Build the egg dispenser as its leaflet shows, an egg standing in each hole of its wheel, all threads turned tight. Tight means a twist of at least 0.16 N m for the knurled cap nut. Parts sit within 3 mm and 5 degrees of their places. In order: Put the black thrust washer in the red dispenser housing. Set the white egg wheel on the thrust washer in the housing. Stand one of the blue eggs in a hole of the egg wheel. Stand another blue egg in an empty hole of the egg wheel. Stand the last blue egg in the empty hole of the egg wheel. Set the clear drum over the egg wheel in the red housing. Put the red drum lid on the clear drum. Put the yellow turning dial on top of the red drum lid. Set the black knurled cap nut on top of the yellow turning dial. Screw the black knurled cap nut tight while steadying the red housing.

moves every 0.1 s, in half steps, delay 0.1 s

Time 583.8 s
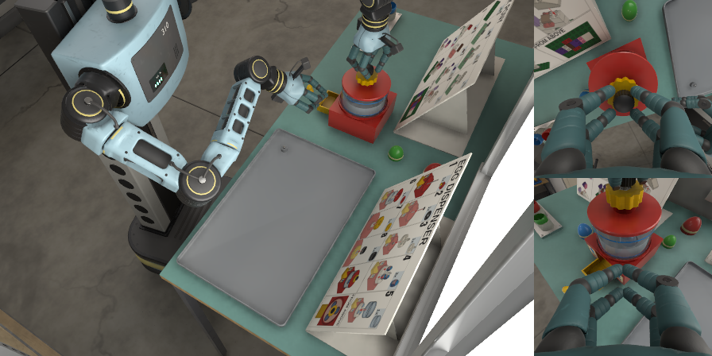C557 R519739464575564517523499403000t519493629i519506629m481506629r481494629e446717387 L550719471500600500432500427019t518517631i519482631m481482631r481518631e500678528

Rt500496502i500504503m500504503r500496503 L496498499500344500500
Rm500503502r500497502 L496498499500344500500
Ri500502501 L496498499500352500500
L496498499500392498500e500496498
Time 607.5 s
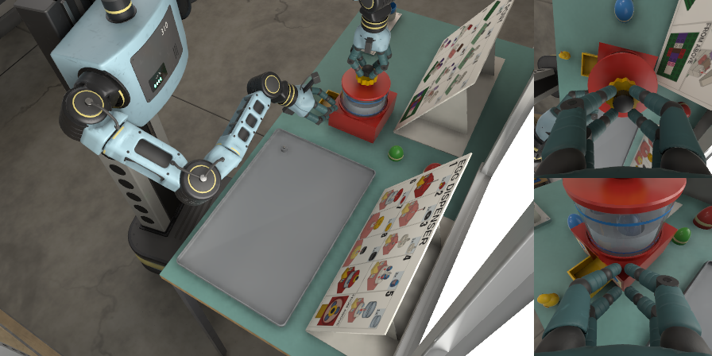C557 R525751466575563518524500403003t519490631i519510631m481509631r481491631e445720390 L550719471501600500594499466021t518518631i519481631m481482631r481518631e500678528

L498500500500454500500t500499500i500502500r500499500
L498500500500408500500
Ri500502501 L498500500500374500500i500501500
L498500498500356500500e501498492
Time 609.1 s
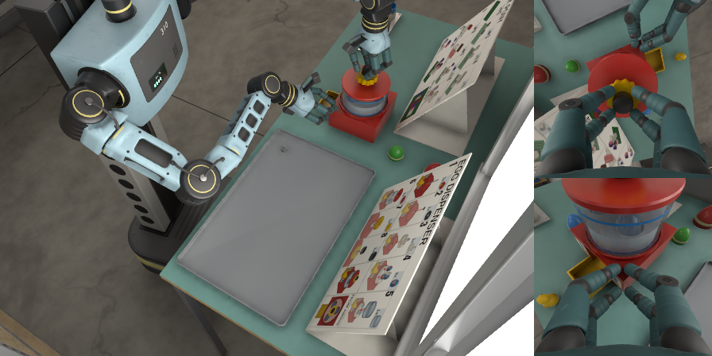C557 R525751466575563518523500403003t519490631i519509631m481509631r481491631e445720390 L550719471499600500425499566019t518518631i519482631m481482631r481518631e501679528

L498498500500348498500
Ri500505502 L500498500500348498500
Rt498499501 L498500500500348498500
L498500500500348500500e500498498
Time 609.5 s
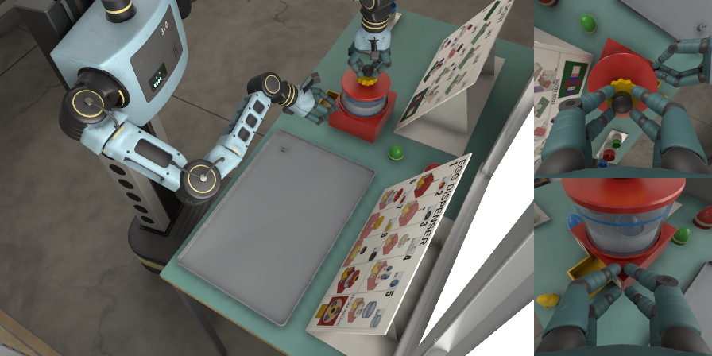C557 R525751466575563518523500403003t519490631i519509631m481509631r481491631e445720390 L550719471500600500400500499019t518518631i519482631m481482631r481518631e501678528

L498500500500348500500
L500498500500346500500
Rt499498501 L498500500500346498500
L498500500500348498500
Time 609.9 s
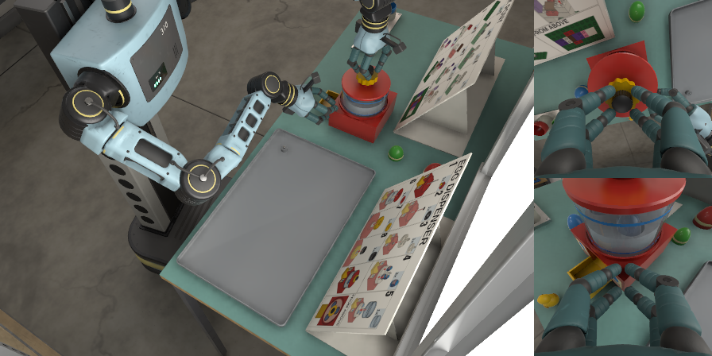C557 R525751466575563518524500403003t518491631i519510631m481509631r481491631e445720390 L550719471500600500441500419019t518518631i519482631m481482631r481518631e501679528

Rt499497501 L498500500500348498500e500498498
Ri500504501 L498500500500356500500
L498500500500394500500
L500498500500438500500
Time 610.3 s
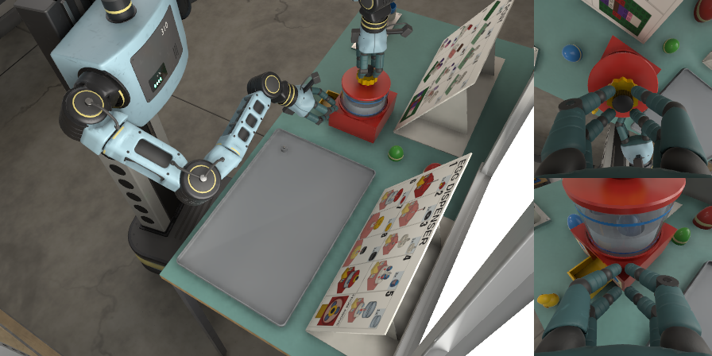C557 R525751466575563518524500403003t518491631i519510631m481509631r481491631e445720390 L550719471500600500518500402019t518518631i519482631m481482631r481518631e500679528

hold
Ri500504501
hold
Rt499496501
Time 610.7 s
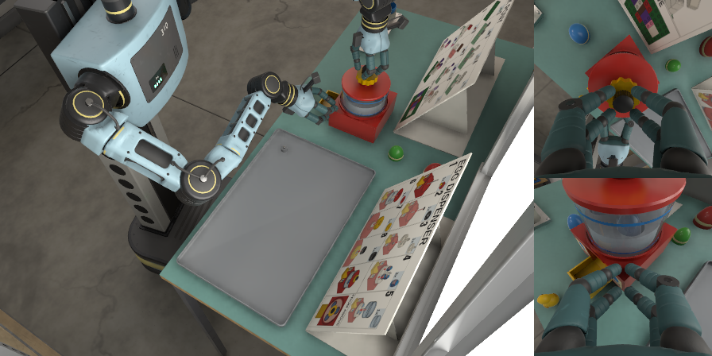C557 R525751466575563518524500403004t518491631i519511631m481509631r481491631e445720390 L550719471500600500536500407019t518518631i519482631m481482631r481518631e501679528

Lt500496500i500505500m500505500r500496500
hold
Rt499496501 Lt500496500m500505500r500496500
Lt500496500i500505500m500505500r500495500
Lt500496500i500505500m500505500
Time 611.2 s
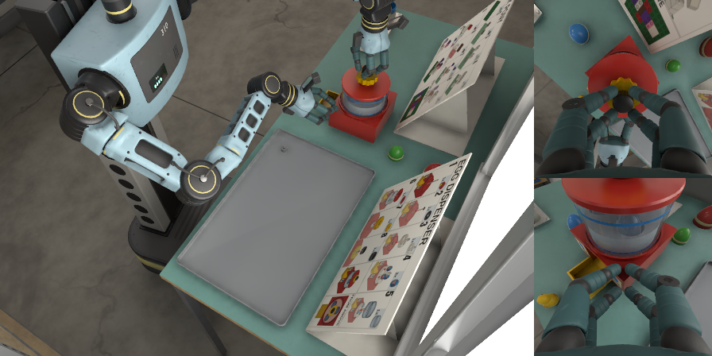C557 R525751466575563518524500403004t518490631i519510631m481509631r481491631e445720390 L550719471500600500536500407009t518513631i519487631m481488631r481513631e500679528

Lt500496500m500505500r500496500
Lt500501500i500499500m500503500r500500501
Lt500497499i500505498m500505498r500495498
L498500498500508500500t500495498i500509496m500508496r500492496
Ri500503501 L498500498500544500500t500496498i500507497m500505497r500494497
L498500498500588500500t500496499i500506498m500505498
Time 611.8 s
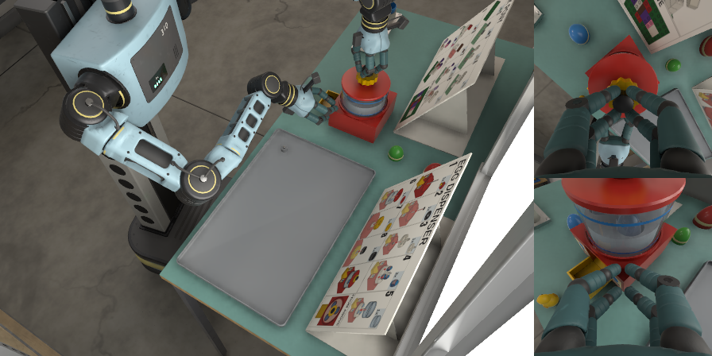C557 R525751466575563518523500403004t518490631i519510631m481509631r481491631e445720390 L550719471500600500530500405005t519511631i519490631m481491631r481509630e501679528

L498498500500620500500t500497499i500506498m500506498r500495499
L498498500500638500500t500497499i500507497r500495498e500498498
Ri500504502 L498498500500644500500t500497499i500508497m500507497r500494498
L498498500500646500500r500494497
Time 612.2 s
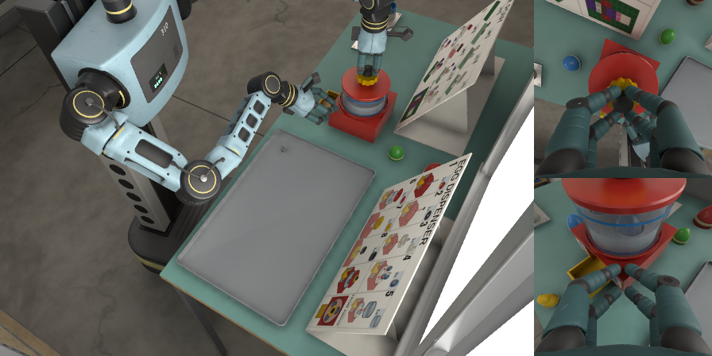C557 R525751466575563518523500403004t519490631i519510631m481509631r481491631e445720390 L550719471500600500462500407003t519510630i519490630m481492631r481509630e501679528

Rt499497502 L498498500500646500500e500494498
L498498500500646500500
L498498498500648500500r500494498
L496498497500648502500
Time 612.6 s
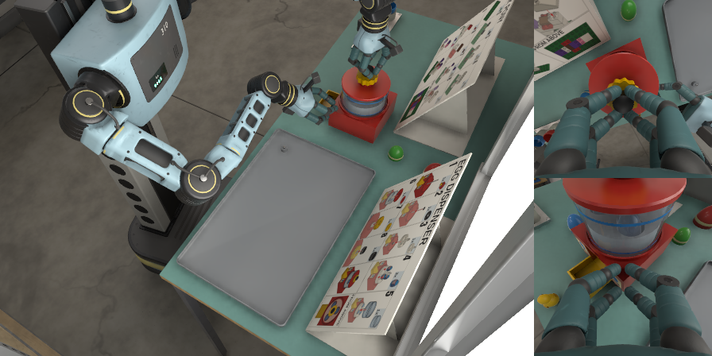C557 R525751466575563518524500403004t519490631i519510631m481509631r481491631e445720390 L550720471500600500412500453003t519510630i519490631m481492630r481508630e500678528

Ri500503501 L496498499500648502500
L496498499500646500500e501496496
L496498499500646500500
L496498499500648500500
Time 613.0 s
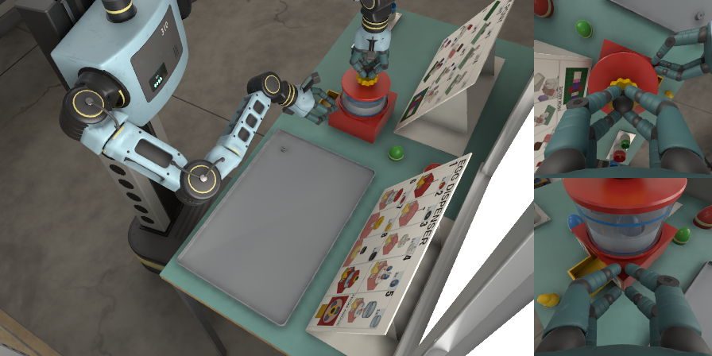C557 R525751466575563518524500403004t519490631i519510631m481509631r481491631e445720390 L550720471500600500409500540003t519509630i519490631m481492630r481508630e500678528

L498498500500648500500
L498500500500648500500
L496500499500646500500e503496492
Rt499497501 L496498499500646500500
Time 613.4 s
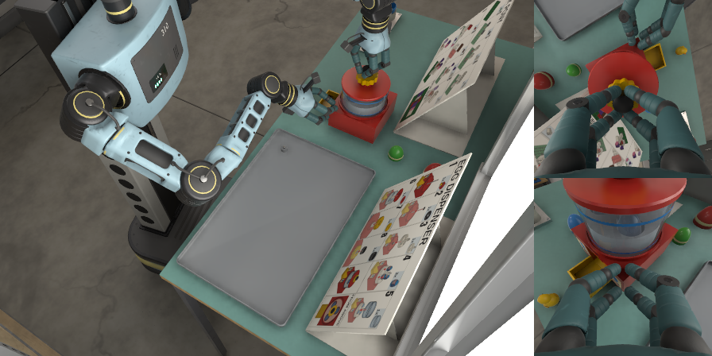C557 R525751466575563518524500403004t519490631i519510631m481509631r481491631e445721390 L550720471500600500457500590003t519509630i519490631m481492630r481508630e500679528

Ri500502501 L496498499502648500500
L496498499502640500500
L496498499502604500500
Rt499497500
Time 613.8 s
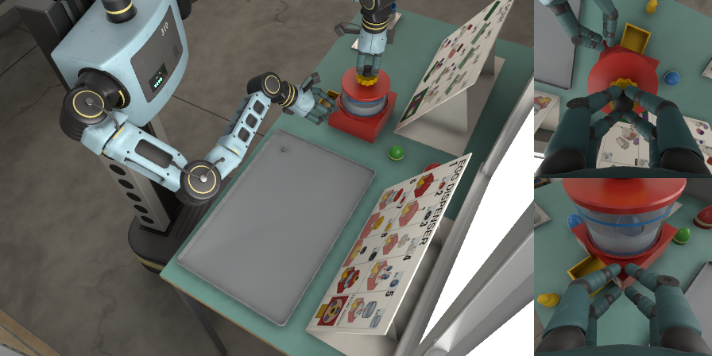C557 R525751466575563518524500403005t519490631i519510631m481509631r481491631e445720390 L550720471500600500533500595002t519509630i519491631m481492630r481508630e501678528

hold
L498498500500508500500
hold
hold
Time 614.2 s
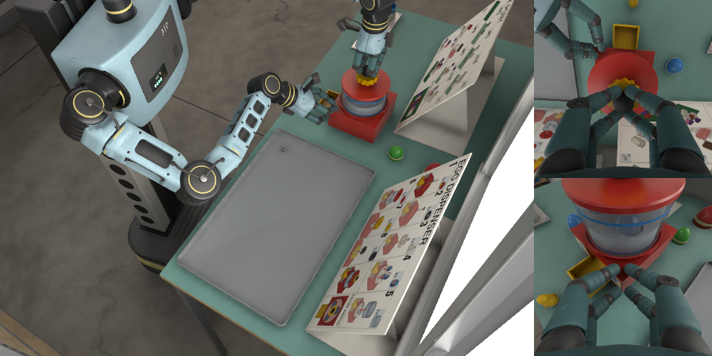C557 R525751465575563518523500403005t519489631i519510631m481509631r481491631e445720390 L550720471500600500549500587002t519510630i519491630m481492630r481508630e501679528

Rt499499501 Lt499498499i501506498m501504499r501495498
Lt499499499i501505498m501503499r501496498
Li501505498m501503499r501496498
Rt499499501 Li501505498m501503498r501496498
Ri500503501 L496498501i501505498m501503498r501496498
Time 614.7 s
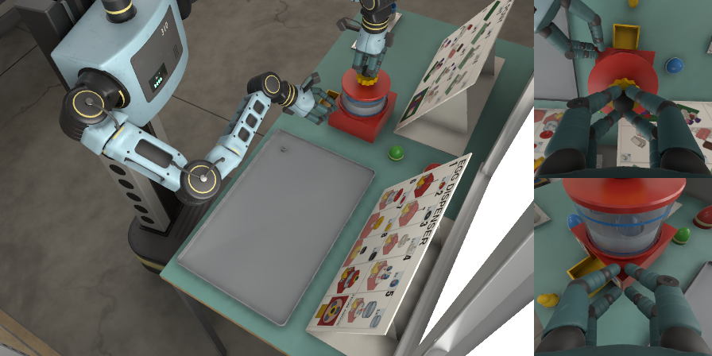C557 R525751466575563518524500403005t519489631i519510631m481509631r481491631e445720390 L550720471500600500548500587003t519510630i519491631m481492630r481509630e501679528

Rt499500501
hold
Lt500497499i501505498m501504499r501495498
Li501506497m501505498
L498496500t500496499i501507497m501506498r501493497
Li501507497m501506498r501493497
Li501507497m501505498r501493497
Lt499497499i501507498m501505498r501494498
hold
Rt499499500
Ri500502501
Li501507497m501505498r501493497
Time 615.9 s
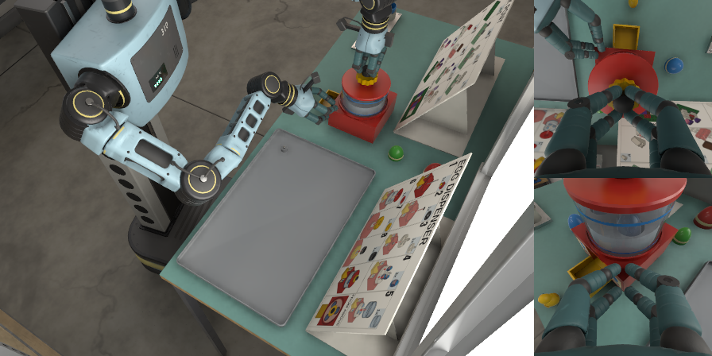C557 R525751466575563518524500403005t519489631i519510631m481509631r481491631e445720390 L550720471500600500548500587002t519510630i519491631m481492631r481509630e501679528

Ri500502501
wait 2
R498510498t499500500 L496498499500516500500t499494497i501511494m501510495r501489494
L496500499500532500500t499492496i501514493m501513494r501486493e500494498
L496500499500544500500t500491496i501514493m501513494r501486493
L498500500500548500500i501514493m501513494r501486493
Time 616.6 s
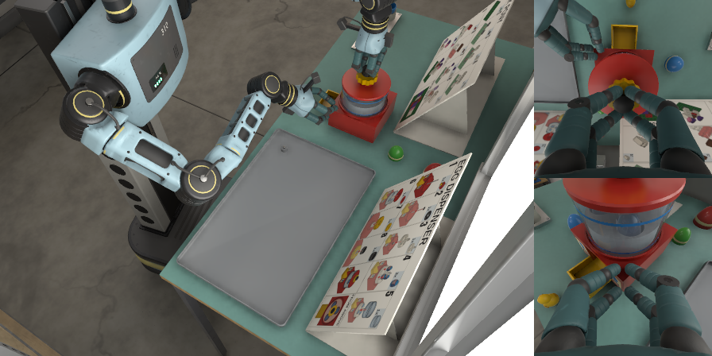C557 R525751466575563518524500403005t518489631i519510631m481509631r481491631e445720390 L550720471500600500556500583001t519509630i519492630m481493630r481508630e501678528

L498500500500550500500i501514493m501513494r501486493
L498500500500550500500
L498500500500544500500
Rt500501501 L498500500500538500500t499495498i500509496m500509496r500491496
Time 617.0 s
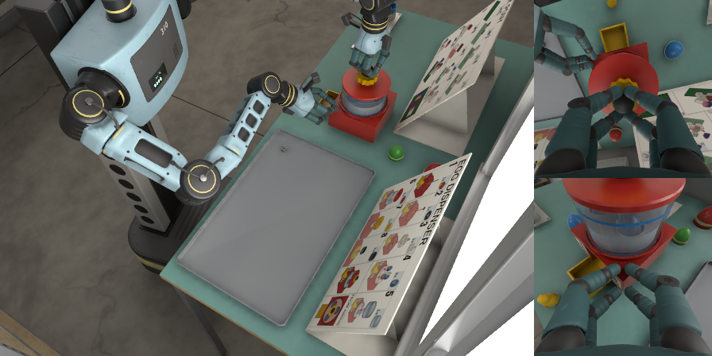C557 R525751466575563518524500403005t519489631i519510631m481509631r481491631e445720390 L550720471500600500576500565000t519509630i519492630m481494630r481508630e501678528

Ri500501501 L498500500500532500500
L498500500500530500500
Rt499500500 L498500500500530500500
L498500500500528500500
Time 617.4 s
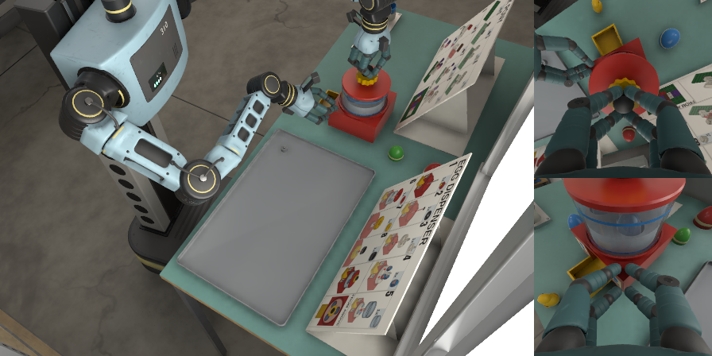C557 R525751466575563518524500403004t519490632i519511631m481509631r481491631e445720390 L549720471500600500587500550001t519509630i519492630m481494630r481508630e501678528

L498500500500528500500
L498500500500528500500t499494498i500511495m500510495r500489495
L498500500500530500500t499493497i500513494m500511494r500487494
L498500500500530500500t499492496i500514493m500513493r500486493
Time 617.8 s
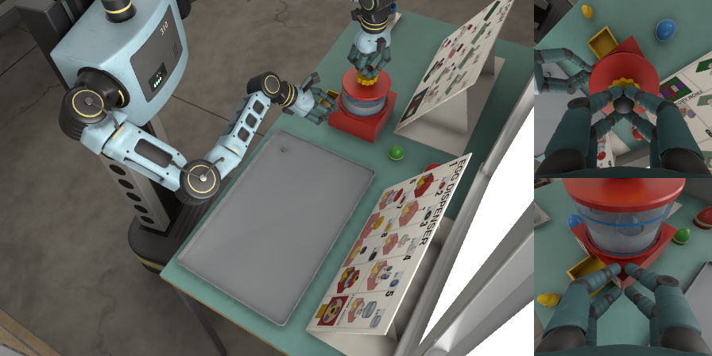C557 R525751466575563518524500403004t519490632i519510631m481509631r481491631e445720390 L549720471500600500593500536000t519508630i519492630m481494630r481509630e501678528

Rt499500499i500501500 L498500500500530500500
L498500500500528500500m500512494
Rt499501499 L500500500500528500500t499493497
Ri500502501 L500498500500528500500
